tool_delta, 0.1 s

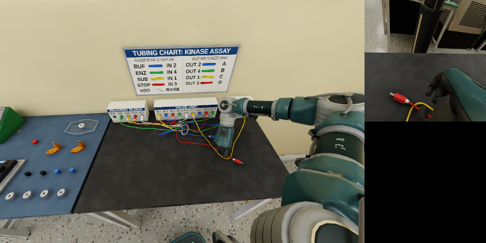R 217 556 332, 30 95 -11, -51 6 -86, 10, tips 17 30 107, 17 65 108, 6 44 74, -10 40 66, -21 39 60. Base. Head -24 46. Camera 598, 0 72 69, 100 0 0

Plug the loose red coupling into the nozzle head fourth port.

R507500507501500500501t500500500i500500500m500500500l500500500 B500500500
